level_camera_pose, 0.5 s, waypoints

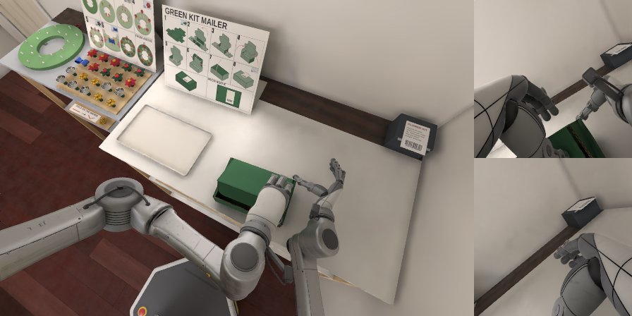R 224 656 250, -31 36 88, 94 0 33, 104, tips 8 -14 131, 25 118 131, 6 119 132, -12 119 129. L 90 574 135, 23 91 35, -36 42 -83, 54, tips 13 -14 134, 25 -84 136, 7 -84 135, -11 -84 132. Base. Camera 728, -4 91 41, 100 4 0
R556664312469536588594500533104t500500500i500500500m500500500r500500500 L522644284523591535464542417054t500500500i500500500m500500500r500500500 B500500500

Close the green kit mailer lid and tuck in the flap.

Rt499493497i500499500 L522645285523590536464542417037t501492499m500501500
